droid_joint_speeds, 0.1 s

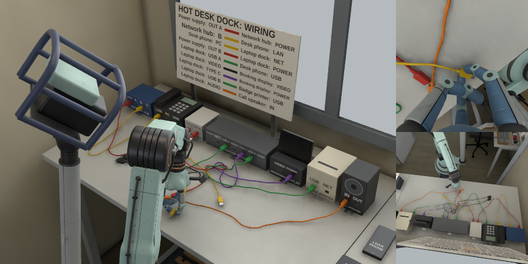R joints -30 4 113 -3 63 -159, 313 184 15, -22 -4 -97, -96 -17 23, 22, tips 0 28 102, 13 5 148, -13 5 148. Torso joints 41. Base. Camera -510 -717 1179, 60 56 -58, 65 -76 -7

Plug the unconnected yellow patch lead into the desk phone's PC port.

[0.00, 0.00, 0.00, 0.00, 0.00, 0.00, 0.95, 0.000, 0.000, 0.000, -0.011, 0.003, -0.011, 0.011, -0.002, -0.011, 0.000, 0.000, 0.000, 0.00]
